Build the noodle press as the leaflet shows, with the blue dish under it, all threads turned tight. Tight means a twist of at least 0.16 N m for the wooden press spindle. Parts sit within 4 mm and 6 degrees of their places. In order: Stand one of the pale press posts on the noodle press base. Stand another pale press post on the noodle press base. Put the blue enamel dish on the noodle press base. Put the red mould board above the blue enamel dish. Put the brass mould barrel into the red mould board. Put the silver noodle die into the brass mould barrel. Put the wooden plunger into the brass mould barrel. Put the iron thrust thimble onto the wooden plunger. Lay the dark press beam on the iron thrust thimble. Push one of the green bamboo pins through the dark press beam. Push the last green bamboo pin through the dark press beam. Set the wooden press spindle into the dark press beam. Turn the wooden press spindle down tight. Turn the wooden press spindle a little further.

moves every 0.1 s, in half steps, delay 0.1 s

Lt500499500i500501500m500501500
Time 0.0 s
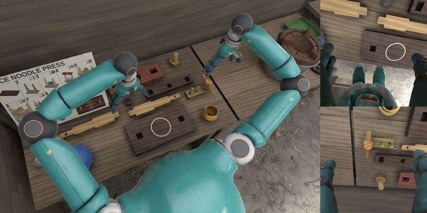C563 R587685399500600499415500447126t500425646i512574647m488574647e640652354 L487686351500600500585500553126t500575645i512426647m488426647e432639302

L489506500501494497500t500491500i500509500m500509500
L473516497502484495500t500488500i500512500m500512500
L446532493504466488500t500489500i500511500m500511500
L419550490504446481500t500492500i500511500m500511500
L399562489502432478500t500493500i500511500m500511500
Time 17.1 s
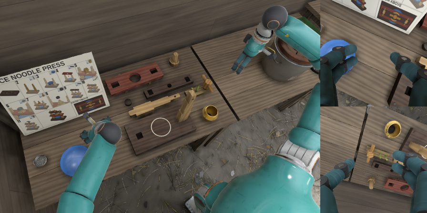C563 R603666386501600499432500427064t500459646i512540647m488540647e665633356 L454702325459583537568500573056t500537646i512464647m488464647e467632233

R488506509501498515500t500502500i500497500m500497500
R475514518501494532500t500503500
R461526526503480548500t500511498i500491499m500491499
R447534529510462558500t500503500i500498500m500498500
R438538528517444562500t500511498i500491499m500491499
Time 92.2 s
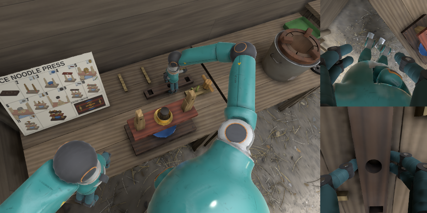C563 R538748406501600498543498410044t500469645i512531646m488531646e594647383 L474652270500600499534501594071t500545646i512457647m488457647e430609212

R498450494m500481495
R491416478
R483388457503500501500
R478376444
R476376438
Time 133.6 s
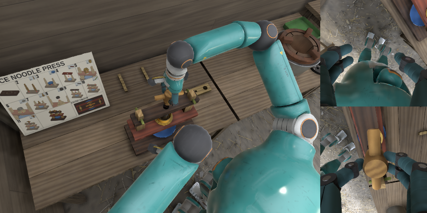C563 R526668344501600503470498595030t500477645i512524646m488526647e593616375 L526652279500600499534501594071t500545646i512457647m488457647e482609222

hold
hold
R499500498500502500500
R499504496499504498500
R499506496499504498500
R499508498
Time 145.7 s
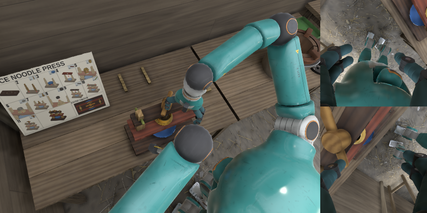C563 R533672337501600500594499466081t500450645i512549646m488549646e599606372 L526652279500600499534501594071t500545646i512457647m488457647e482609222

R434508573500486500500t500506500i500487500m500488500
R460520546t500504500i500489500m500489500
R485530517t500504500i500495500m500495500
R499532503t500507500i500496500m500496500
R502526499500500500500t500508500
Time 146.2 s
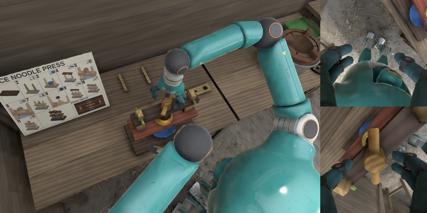C563 R526678345501600500596499470062t500458646i512538646m488538646e594612373 L526652279500600499534501594071t500545646i512457647m488457647e482609222

R501516497t500504500i500493500m500493500
Rt500502500i500499500m500499500
R500500500t500506500i500496500m500496500
Rt500502500i500502500m500502500
Rt500503500i500496500m500496500
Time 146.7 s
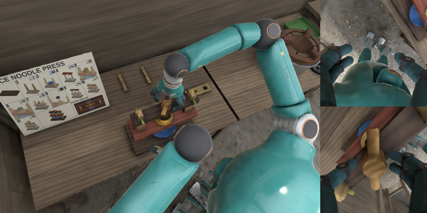C563 R526679344501600500596499471052t500464646i512534646m488534647e594613374 L526652279500600499534501594071t500545646i512457647m488457647e482609222

R498498501t500505500i500495500m500495500
R498496501501498502500
Rt500505500i500495500m500495500
Rt500505500i500495500m500495500
Rt500505500i500495500m500495500
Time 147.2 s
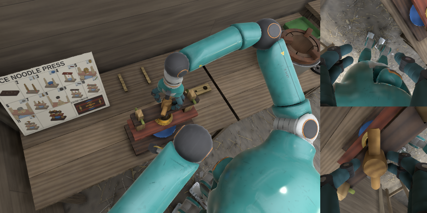C563 R526679344501600500596499471040t500470646i512528646m488528647e594613374 L526652279500600499534501594071t500545646i512457647m488457647e482609222

Rt500505500i500495500m500495500
Rt500505500i500495500m500501500
R500500500500504500500t500502500i500501500m500501500
R498500501500518500500t500509497i500494498m500492498
R500500500500532500500t500515494i500488496m500486496
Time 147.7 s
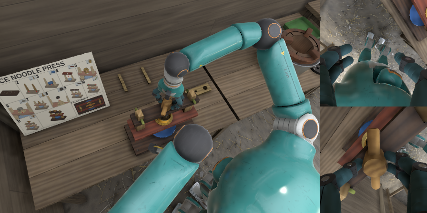C563 R526679345501600500594499466033t500475646i512525647m488527647e594612374 L526652279500600499534501594071t500545646i512457647m488457647e482609222

R500500500500540500500t500514495
R500500500498542501500t500515495i500487496m500486496
R500500500498538501500
R499500498500530500500t500516494i500486496m500486496e501486491
R499500498500526500500t500517494m500485496
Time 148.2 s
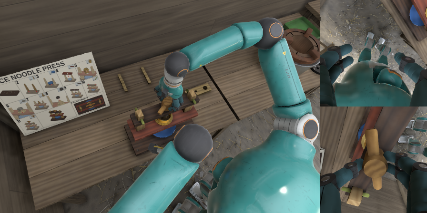C563 R526679345501600500577499436031t500476645i512524646m488526646e595610372 L526652279500600499534501594071t500545646i512457647m488457647e482609222

R497500499500524500500
R498498501500524500500t500519493i500484495m500483495
R499498498500524500500t500521491i500482494m500481494
R499500498500522500500
R499500498498522501500
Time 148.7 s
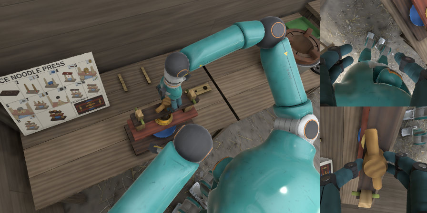C563 R526679345501600500560499420030t500477645i512523646m488525646e595609371 L526652279500600499534501594071t500545646i512457647m488457647e482609222

R497498499498524501500
R498498501500524500500
R497498499500524500500
R497500499500522500500
R497500499500518500500
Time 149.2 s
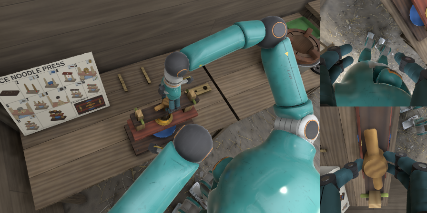C563 R526679345501600499543499410030t500477645i512523646m488525646e595608371 L526652279500600499534501594071t500545646i512457647m488457647e482609222

R499498498500512500500
R497498499500508500500
R498500501500498500500
hold
hold
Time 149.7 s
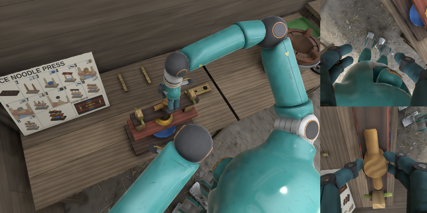C563 R526679345501600499540499408030t500477645i512523646m488525646e595608371 L526652279500600499534501594071t500545646i512457647m488457647e482609222

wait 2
R499502498t500515495i500487496m500487496
Rt500504499i500496499m500496499
Rt500499500i500501500m500501500
R498504501t500498500i500502500m500502500
Rt500497500i500503500m500503500
R500498500t500496500i500504500m500504500
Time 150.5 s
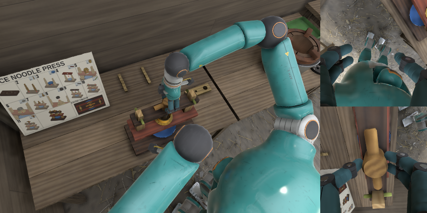C563 R526680345501600499540499408037t500473645i512527646m488528646e595608371 L526652279500600499534501594071t500545646i512457647m488457647e482609222

R500474500t500486500i500514500m500512500
R503446501t500479500i500521500m500520500
R515426501t500477500i500523500m500521500
R537420501i500515500m500515500
R578430502502500499500t500492500e570484520
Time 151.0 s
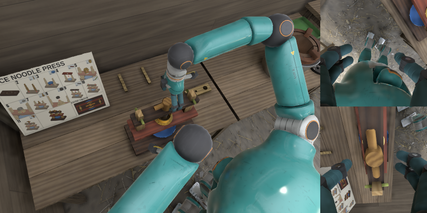C563 R529665345501600499540499408084t500449645i512551647m488550647e600603370 L526652279500600499534501594071t500545646i512457647m488457647e482609222

R610446503e591506542
R602466504e583514539
R572482504497500499500e560508522
R535494502
R511498500
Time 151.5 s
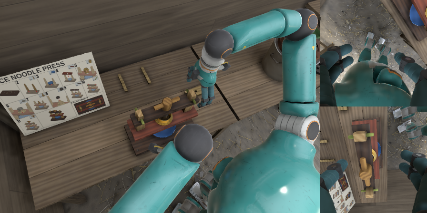C563 R551656345501600499540499408089t500446645i512553647m488553647e618604377 L526652279500600499534501594071t500545646i512457647m488457647e482609222

hold
hold
hold
hold
hold
